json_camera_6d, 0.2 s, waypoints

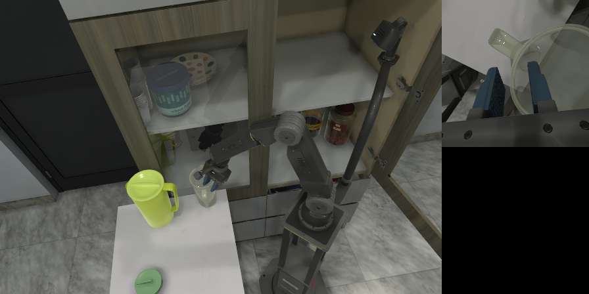R -40 151 1224, -31 74 60, -74 -58 33, 31. Camera 1315, -8 -65 -75
{"arm": {"position": [-0.040, 0.151, 1.224], "rotation": [-0.594, 0.340, -0.729, -0.742, -0.582, 0.333], "gripper": 0.031}}

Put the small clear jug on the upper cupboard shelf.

{"arm": {"position": [-0.041, 0.153, 1.228], "rotation": [-0.594, 0.340, -0.729, -0.741, -0.583, 0.333], "gripper": 0.008}}
